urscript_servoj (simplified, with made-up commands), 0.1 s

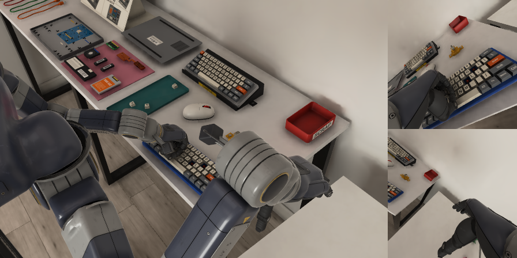R joints 96 76 -39 99 85 -105 -6, 334 -490 366, 0 0 -100, 100 0 0, 96, tips 15 -12 123, 21 106 124, 4 106 125, -13 107 122, -28 104 102. L joints 4 27 -64 93 -8 -86 62, 440 -40 30, 0 0 -100, -100 -1 0, 0, tips 17 -40 106, 19 -51 108, 6 -44 73, -10 -40 65, -22 -39 59. Torso joints 622. Base. Camera -2 -676 920, 44 55 -71, 74 -67 -5
right: servoj([1.6823, 1.3321, -0.6736, 1.7334, 1.4860, -1.8369, -0.0965])
right: rq_move(0)
right: set_thumb([0.015, -0.012, 0.123])
right: set_index([0.021, 0.106, 0.124])
right: set_middle([0.004, 0.106, 0.125])
right: set_ring([-0.013, 0.107, 0.122])
right: set_little([-0.028, 0.104, 0.102])
left: servoj([0.0734, 0.4650, -1.1255, 1.6167, -0.1456, -1.5026, 1.0742])
left: rq_move(255)
left: set_thumb([0.017, -0.040, 0.106])
left: set_index([0.019, -0.051, 0.108])
left: set_middle([0.006, -0.044, 0.073])
left: set_ring([-0.010, -0.040, 0.065])
left: set_little([-0.022, -0.039, 0.059])
set_torso([0.622])
set_base([0.000, 0.000, 0.0000])

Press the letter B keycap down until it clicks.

left: servoj([0.0786, 0.4549, -1.1293, 1.6052, -0.1541, -1.4838, 1.0758])
left: set_thumb([0.018, -0.042, 0.105])
left: set_index([0.019, -0.049, 0.106])
left: set_middle([0.006, -0.044, 0.070])
left: set_ring([-0.010, -0.040, 0.062])
left: set_little([-0.021, -0.039, 0.056])
